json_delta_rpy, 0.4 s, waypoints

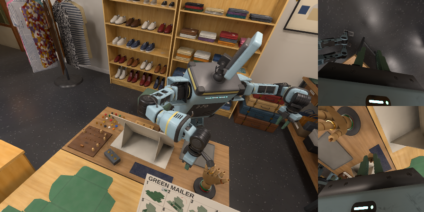R 524 -332 1018, -2 -2 -100, 61 -79 0, 15. L 383 393 1056, 1 -1 -100, 99 11 1, 32. Base. Camera 891 -644 1703, -76 25 -60, 24 96 10

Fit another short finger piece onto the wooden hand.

{"right": {"position": {"x": 36.9, "y": 129.7, "z": 61.6}, "rotation": {"roll": -0.3, "pitch": 1.1, "yaw": 11.2}, "grip": 0.00}, "left": {"position": {"x": -0.1, "y": -0.3, "z": 0.1}}, "base": {"forward": 0.0, "left": 0.3, "turn_left": 0.0}}
